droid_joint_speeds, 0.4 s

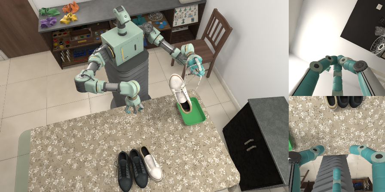R joints 122 45 -112 96 -104 110 -21, 499 -274 478, 0 -1 -100, -85 -53 1, 60, tips 0 -38 147, 33 19 147, -33 19 147. L joints 66 17 -22 103 49 -61 87, 682 85 734, 84 -50 21, -31 -76 -57, 0, tips 0 7 149, 4 -2 147, -6 -1 148. Torso joints 498. Base. Camera 994 -568 1564, -41 32 -85, 64 77 -1

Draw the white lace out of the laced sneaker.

[0.00, 0.00, 0.00, 0.00, 0.00, 0.00, 0.00, 0.58, 0.000, 0.000, 0.000, 0.000, 0.000, 0.000, 0.000, 0.000, 0.000, 0.00, 0.00, 0.00, 0.00, 0.00, 0.00, 0.00, 0.71, 0.000, 0.000, 0.000, 0.000, 0.000, 0.000, 0.000, 0.000, 0.000, 0.000, 0.000, 0.000, 0.000]
